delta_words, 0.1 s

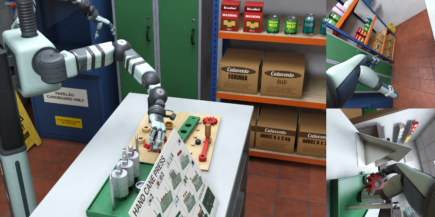R -57 896 1403, -35 83 -44, 33 -33 -89, 40, tips 13 11 105, 20 63 105, 5 65 105, -8 36 47. L -313 767 2250, 0 100 0, -87 0 -50, 81, tips 13 10 103, 18 -89 104, 3 -89 105, -11 -90 102. Base. Camera 1013, -1 47 88, 100 3 0

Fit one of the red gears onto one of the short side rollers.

R right 3 up 25 away 4 tipaway 7 ccw 8 tipright 2 close 15t501528493i499487497m499487496r500499500 L left 1 B500500500
